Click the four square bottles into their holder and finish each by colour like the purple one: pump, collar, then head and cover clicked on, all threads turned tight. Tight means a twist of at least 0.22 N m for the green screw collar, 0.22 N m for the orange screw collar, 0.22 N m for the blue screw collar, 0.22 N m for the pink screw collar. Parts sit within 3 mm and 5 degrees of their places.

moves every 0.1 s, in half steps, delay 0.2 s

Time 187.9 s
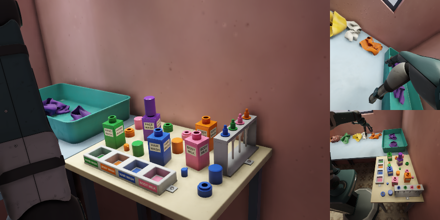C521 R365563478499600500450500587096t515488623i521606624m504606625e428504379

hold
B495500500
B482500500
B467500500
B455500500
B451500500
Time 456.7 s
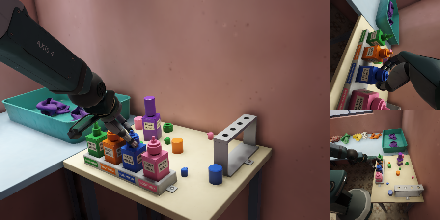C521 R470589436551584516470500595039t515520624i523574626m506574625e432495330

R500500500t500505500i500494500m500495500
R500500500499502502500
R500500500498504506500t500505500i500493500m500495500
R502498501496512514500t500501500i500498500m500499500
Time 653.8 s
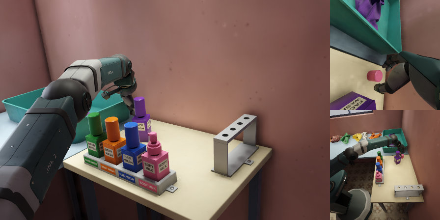C521 R466604518537593503469509595054t515512624i524582626m506581625e444550403

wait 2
R500514500t500507500i500495500m500495500
R500526500
R501530498i500495500m500495500
R501524498t500504500i500494500m500495500
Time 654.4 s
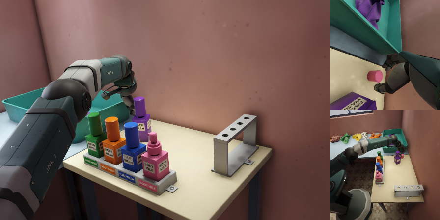C521 R466604518537593503469509595054t515513624i524581626m506581625e444550403

Rt500504500i500494500m500495500
R500504500i500494500m500495500
Rt500504500i500494500m500495500
Rt500504500i500494500m500495500
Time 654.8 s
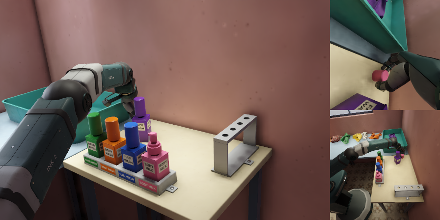C521 R466610517537593503469509595039t515520624i524574626m506574625e444550403

Rt500499500i500499500m500495500
Rt500504499i500498499m500499499
Rt501510498i500496499m500498499
R500494500t501515497i499493498m500496498
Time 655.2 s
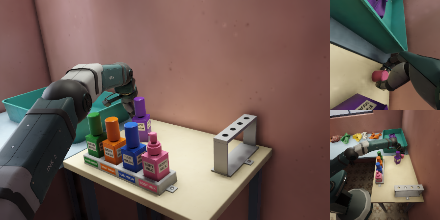C521 R466610518537593503469509595032t515522625i524568626m506569626e444550403

R498470496t501514497m500495498
R490442489i499492498m500494498
R474432471500498500500t501513497
R458436454500496500500
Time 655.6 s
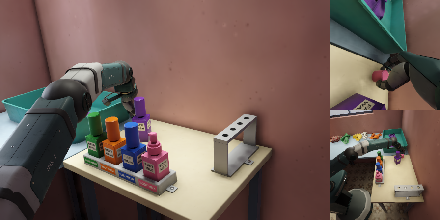C521 R466608517537593503469509595030t515523624i524568625m506568625e444549402

R449448436499496502500
R447458423499496502500
R467460414
R490456408499502502500
